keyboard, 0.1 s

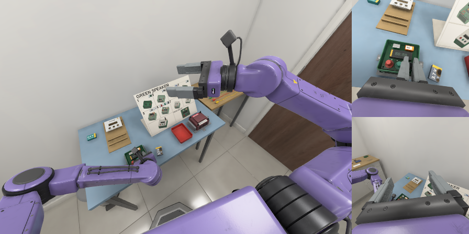R 3 183 313, -93 21 30, 27 -14 95, 94. L -187 621 275, -42 64 64, 83 0 55, 12. Base. Head -19 48. Camera 695, 0 74 67, 100 0 0

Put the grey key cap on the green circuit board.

L> f2 x12
